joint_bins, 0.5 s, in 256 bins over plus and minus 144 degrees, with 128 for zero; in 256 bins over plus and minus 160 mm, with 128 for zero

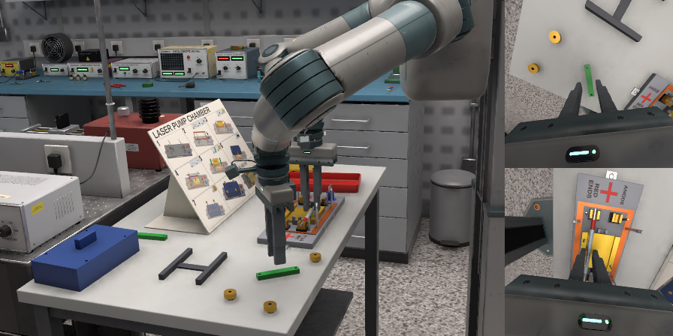R joints 68 15 -110 123 -122 82 36, 353 -5 46, 0 -1 -100, 98 -21 0, 16. L joints 75 58 -115 127 -121 67 102, 405 300 52, 0 0 -100, 41 -91 0, 34. Torso joints 875. Base. Camera 223 1533 633, 17 -94 -29, -99 -16 -5

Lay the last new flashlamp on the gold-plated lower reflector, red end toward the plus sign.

132 129 132 133 134 131 129 33 128 128 128 128 128 128 128 68 128 128 128 128
